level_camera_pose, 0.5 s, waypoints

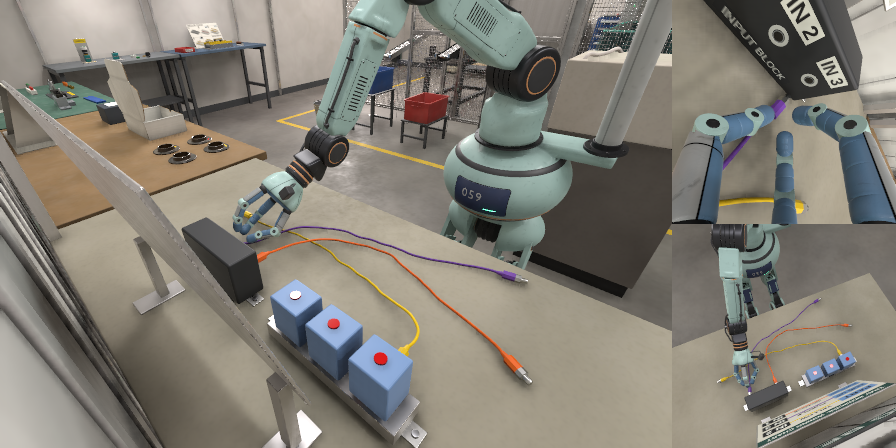R -206 397 591, -70 55 -45, -70 -42 58, 22, tips 0 -19 146, 15 9 146, -16 10 146. Base. Camera 432, -2 55 84, 100 4 0
R449599398430555455430458558022t500500500i500500500m500500500 B500500500

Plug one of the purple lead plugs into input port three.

R453597401430555455430458558025t500499500i502501500m499500500
